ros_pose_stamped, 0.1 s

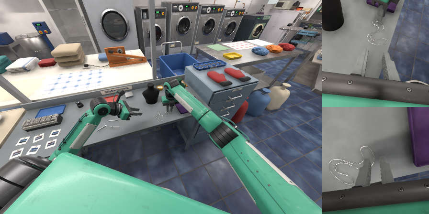R 655 120 884, -1 0 -100, 49 -87 -1, 18. L 495 273 988, 60 -50 -62, -65 -76 -1, 28. Camera 132 26 1457, 67 20 -72, 29 -96 0
right_pose: {position: {x: 0.6549, y: 0.1203, z: 0.8842}, orientation: {x: -0.968, y: -0.251, z: 0.005, w: 0.003}}
right_gripper: {position: 0.0179}
left_pose: {position: {x: 0.4954, y: 0.2730, z: 0.9881}, orientation: {x: 0.844, y: -0.313, z: 0.411, w: 0.145}}
left_gripper: {position: 0.0276}

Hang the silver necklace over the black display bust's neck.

right_pose: {position: {x: 0.6553, y: 0.1200, z: 0.8720}, orientation: {x: -0.968, y: -0.251, z: 0.005, w: 0.003}}
